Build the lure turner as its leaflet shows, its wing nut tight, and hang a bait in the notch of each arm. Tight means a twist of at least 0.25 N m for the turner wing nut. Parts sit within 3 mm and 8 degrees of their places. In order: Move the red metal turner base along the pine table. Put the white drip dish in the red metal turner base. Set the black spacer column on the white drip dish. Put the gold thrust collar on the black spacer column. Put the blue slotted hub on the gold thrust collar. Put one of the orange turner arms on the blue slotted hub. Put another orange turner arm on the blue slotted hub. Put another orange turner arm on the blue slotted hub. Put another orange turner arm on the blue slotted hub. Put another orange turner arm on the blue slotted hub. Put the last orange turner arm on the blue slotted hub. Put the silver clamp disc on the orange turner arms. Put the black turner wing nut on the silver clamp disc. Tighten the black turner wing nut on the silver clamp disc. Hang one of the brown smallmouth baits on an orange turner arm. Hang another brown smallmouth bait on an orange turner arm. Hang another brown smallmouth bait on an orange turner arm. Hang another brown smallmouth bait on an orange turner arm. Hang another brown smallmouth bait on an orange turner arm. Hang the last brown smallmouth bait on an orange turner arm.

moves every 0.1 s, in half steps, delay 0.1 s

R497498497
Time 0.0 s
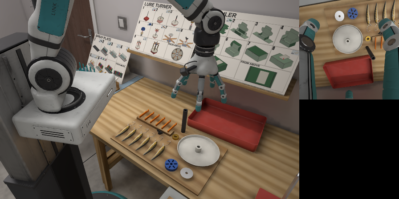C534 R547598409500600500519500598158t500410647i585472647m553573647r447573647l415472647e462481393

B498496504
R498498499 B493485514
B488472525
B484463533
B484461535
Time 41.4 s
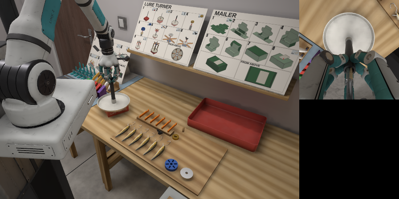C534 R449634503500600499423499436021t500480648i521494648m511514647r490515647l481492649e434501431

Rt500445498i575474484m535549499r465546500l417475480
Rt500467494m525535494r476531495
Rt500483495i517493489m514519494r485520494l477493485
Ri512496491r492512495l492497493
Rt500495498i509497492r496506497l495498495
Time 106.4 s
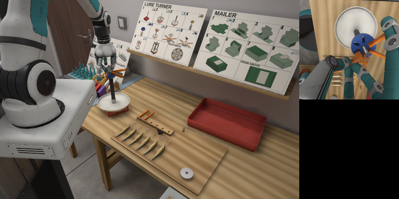C534 R449616493501600500600499500002t500492646i589471645m506508647r494507648l411471645e432488415

R501498496
hold
Rm491485490r511487490
hold
R497504497501498498500
R495508496504496495500
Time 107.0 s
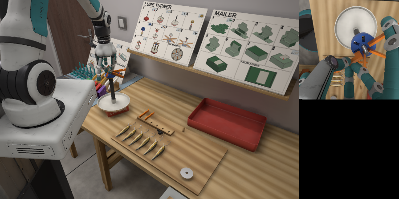C534 R449616493501600500600499500002t500492646i589471645m507507647r495507648l411471645e432488415

R495508496
R499504497
R503504497
R503504497
R501504496
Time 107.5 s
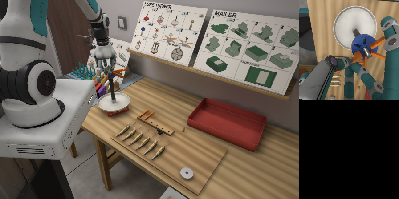C534 R449618492503600502600497502002t500492646i589471645m507507647r495507648l411471645e431489415

R501504498
hold
hold
R500494500494504498500
R497490501489508495500
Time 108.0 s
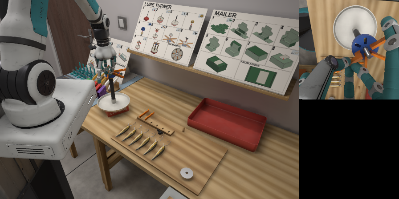C534 R449618492503600500600497500002t500492646i589471645m507507647r495508648l411471645e431489416

R499494502
R501500498m490485489r509486490
R504502495
R503504497
R501504498
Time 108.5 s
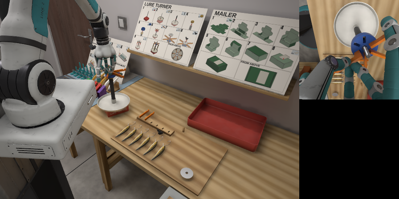C534 R449618493505600497600495498002t500492646i589471645m507507647r495507648l411471645e431490418

R499504497
hold
hold
hold
R501504498502500501500
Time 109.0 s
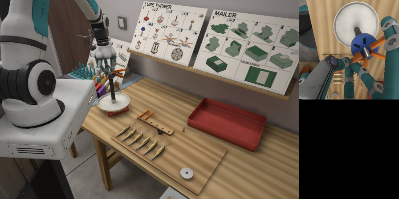C534 R449619493505600497600495498002t500492646i589471645m507507647r495507648l411471645e431490418

R501508498504500499500
R499510496504500499500
R499508496504498499500
R501506496
R501502498
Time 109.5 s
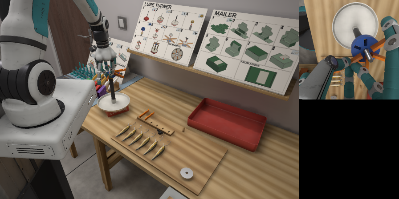C534 R449622492506600500600494499002t500492646i589471645m507507647r495507648l411471645e431490418

hold
hold
hold
Rt500508496m495492495r505493496
R501498498500502500500t500499500m500499500r501500500
Rm500501500r500501500
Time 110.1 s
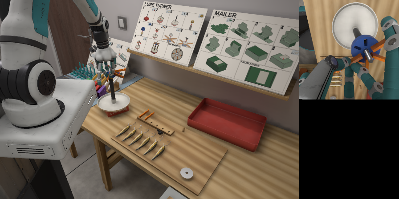C534 R449622493506600500600494498004t500491647i589471645m507508648r494508648l411471645e431490418

Rm500501499r500500499
Rt500500499m500501499r500500499
Rt500499499m501501499r499501499
Rt500495500i502499499m502503500r497504500l498500499
Rt500490500i512496493m503505500r495506499l488496493
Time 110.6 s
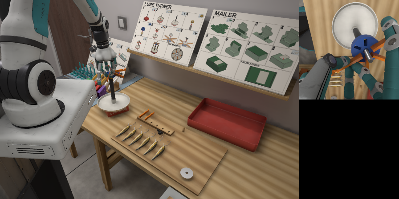C534 R449622493506600500600494498009t500488646i589471645m509510647r493510648l410471645e431490418

Ri513496492m504506499r495507499l487496492
R499494497t500495500i513496492r497505499l487496492
R499468497i512496491m501503500l489496492
R501444496500496500500i510497492r499501500l492497494
R509444492500486500500i508498494l493497494
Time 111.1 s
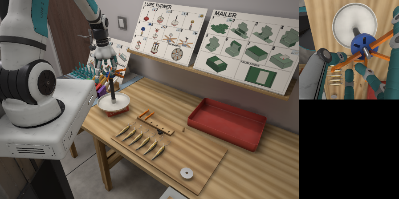C534 R449616492506600500600494499024t500480646i608465633m512516647r488516646l393465634e431488414

R519460485499472502500l495498496
R535480475497448501500i502499498
R550496467496426501500
R557508463496416501500
R561514464496414501500
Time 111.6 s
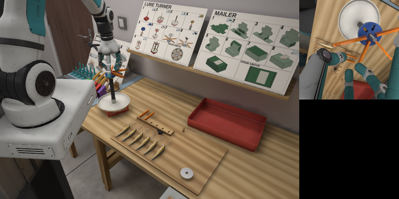C534 R459611486504600501587496550024t500480646i612463630m512516647r488516647l387463629e433485409

R561522464496414501500
R561528466496412501500
R560538468497412501500
R559550470497414501500
R562564475497416501500
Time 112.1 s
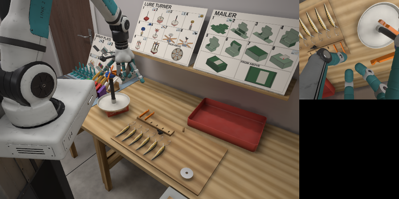C534 R476621477502600500524499597024t500480646i612463629m512516647r488516647l388463629e442488410

R565580480497416501500
R563594486498418499500
R559604491500422500500
R554608494500426500500
R551610497500432500500
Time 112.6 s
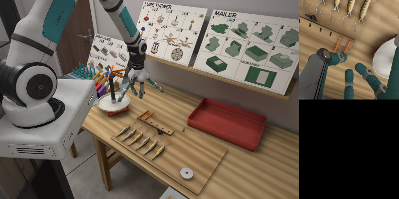C534 R492647474500600500451500587024t500480646i612463629m512516647r488516647l388463629e458502423

R544602499500440500500
R534582500502450501500
R521552500503466499500
R508522500501484498500
hold
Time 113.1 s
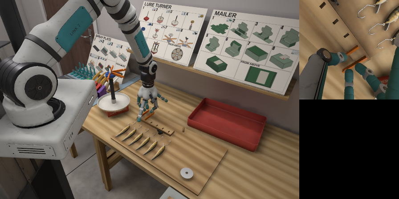C534 R501666474499600500422500562024t500480646i612463629m512516647r488516647l388463629e467517430

R498496499
hold
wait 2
R496498499
hold
hold
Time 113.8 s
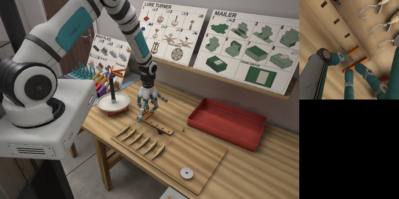C534 R500666475500600500422500563024t500480646i612463629m512516647r488516647l388463629e467517430

hold
R499520497t500503500m498497500r502498500
R499542496t500504500m497496500r503496500
R499546496t500504500m497495500
R499536497t500504500m497495500r503496500
R499520497t500504500m497495500r503496500
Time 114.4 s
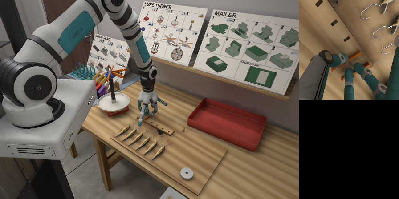C534 R501674474500600500422500563016t500484646i612463629m509512647r490513647l388463629e470523433

Rt500504500m496495499r503496500
Rt500505500m496495499r503495499
Rt500505500m496494501r504495499
Rt500505500m499499499
Rt500499500r504495501
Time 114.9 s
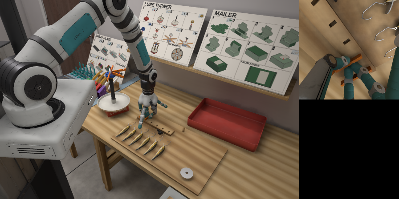C534 R501675474500600500422500563005t500490647i612463629m506508649r493508648l388463629e470524434

Rt500506496i499501501m494492494r505495496
R498496499t500512492i495502504m490487492r508491492l503501503
R499484497t500517489i494502505m488484489r510488488l507503506
R499468497i494502505l507503506
R498456499i494502505m489485490l506502505
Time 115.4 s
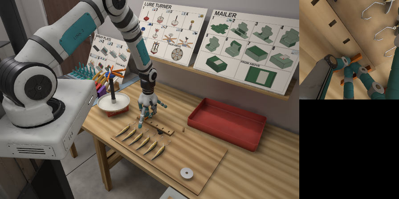C534 R500673474500600500422500563002t500491646i608465633m505507648r494506647l392465634e469522433

R496448499500506500500i494502504r510489491l506502505
R486432498500524500500i494502504l506502504
R475416499500544500500i494502504m489485489l505502504
R465406500500566500500i494502504l503501502
R458406500500584500500i494502504l504501502
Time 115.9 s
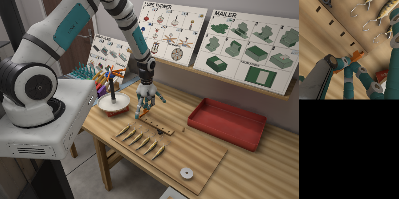C534 R497656474500600500439500579002t500491646i599468639m505506648r494507647l400468640e461507426

R454410498500590500500i494502504l501500501
R454416498499592502500i494502503l502501501
R456418501499594502500i494502503m488485488r509489491l503501501
R457422503500594500500l502500501
R456426507500594500500l503501501
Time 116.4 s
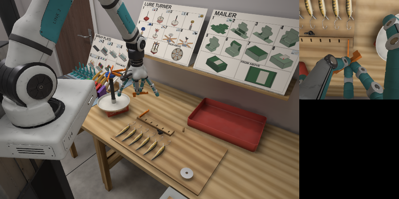C534 R486633475500600500520500598002t500491646i590471645m505506648r493506647l405469642e449493415

R453430509499594502500l504501502
R453434511499592502500
R450442514500590500500l504501502
R445452516500590500500
R442460520502590501500
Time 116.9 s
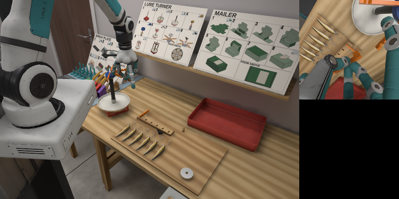C534 R473615479501600500587499549002t500491646i589471645m505506648r493506647l409470645e439486408

R438470525502588501500
R435480528499586502500
R432492531499586502500
R431500535502586501500
R430510537502586501500t500515491m488484488
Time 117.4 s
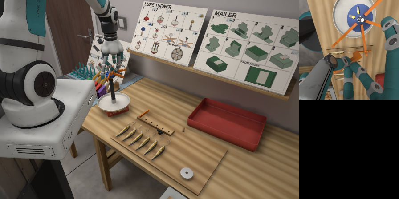C534 R455610487501600500595499470002t500491646i589471645m505506648r493506647l410471645e432485409

R433518540502588501500
R444522539499580502500
R458522533499564502500
R477516520502544501500
R491506508502520501500
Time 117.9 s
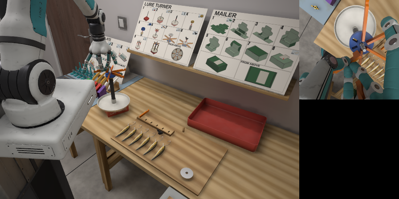C534 R440616497500600499554499416002t500491646i589471645m505506648r493506647l410471645e429490418

hold
hold
Rt499515491m488483487r509490492
hold
hold
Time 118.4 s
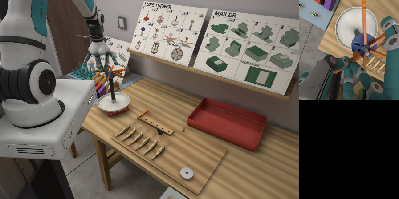C534 R440616498500600500550500413002t500491646i589471645m505506648r493506647l410471645e429490418

R501500496
hold
hold
hold
R501500498500500494500
R501502498500500487500
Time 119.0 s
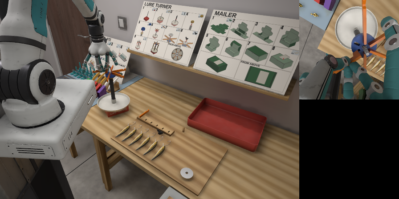C534 R440616498502600500550499413002t500491646i589471645m505506648r493506647l410471645e429490418

R499504497500498485500
R499504497500498487500
R501502498
R501502498501500498500t499515491m488482486
R501504496
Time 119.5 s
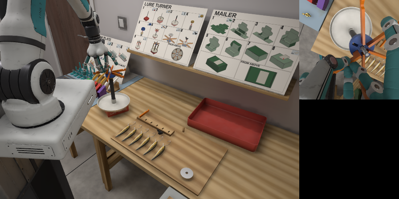C534 R440617498510599499550494414002t500491647i589471645m505506648r493506647l410471645e427490419

R502504494
R501504496
Rt499515491r508491493
R501502498t499515491m487482486
Rt499515491
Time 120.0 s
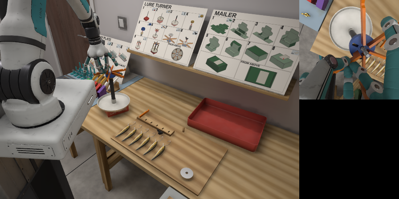C534 R441619498510599499550494414002t500490647i589471645m505506648r493506647l410471645e427491419

Rt499515491
Rt499515491
Rt499515491
R501504496500498500500t499515491
R501510496500494500500t498515491
R501512496501494503500t498515491m487482485
R503510497501496503500t498515491
Rt498515491
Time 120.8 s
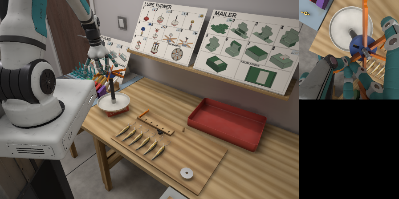C534 R441621497509600500553495415002t500490647i589471645m505506648r493506647l410471645e427491420

R501500496t498515491
Rt498515491
Rt498515491
Rt499511493m490486489r506493495
Rt500504498m497495497r502498499
Rt500499500m500500499r500501500
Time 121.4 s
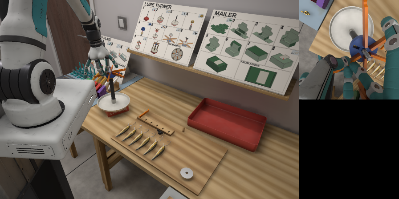C534 R441621497509600500553495416002t500490647i589471645m505506648r493506647l410471645e427491420

Rm500501499
R501500498t500499500m500500499r500500499
Rm500500499r499501499
Rt500497499m501502499r498502499
Rt500493499i508497496m504506499r497505500l492498496
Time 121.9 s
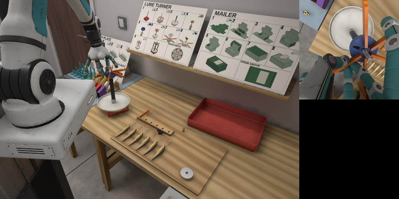C534 R441621497509600500553495416006t500488647i589471645m506508648r491508647l410471645e427491420

Rt500490499i513496492m506509499r496508500l487496492
Rt500494500i513496492m505507500r497507500l487496492
R501494498i513496491r499504500l487496491
R501468498i510497493l489496492
R501442496500498500500t500501500i508497494l492497493
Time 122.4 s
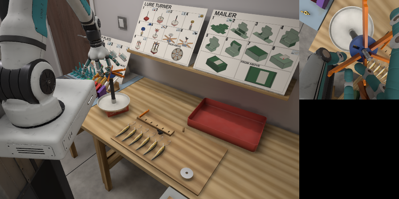C534 R441621497509600500553495416024t500479646i605466636m512516647r488516646l394466635e427490419

R505442489500488500500i506498495l495499496
R511458476497472501500l497499497
R524478461494446500500
R535492448493424502500
R539502441493414502500
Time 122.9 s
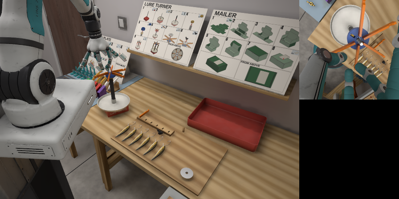C534 R445610491509600500576494435024t500480646i612464630m512516647r488516646l389464631e428485409

R539506441493412502500
R537512447493412502500
R536518450494412500500
R537524455494412500500
R538530459493412502500
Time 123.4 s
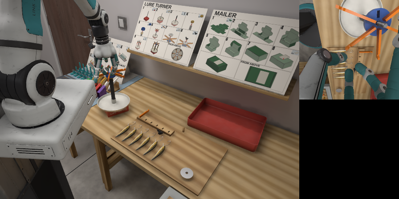C534 R455613477507600501599493512024t500480646i612464629m512516647r488516646l389464631e431482403

R540538464493412502500
R542544473496412501500
R541552481496410501500
R543562490495410503500
R546570500497410503500
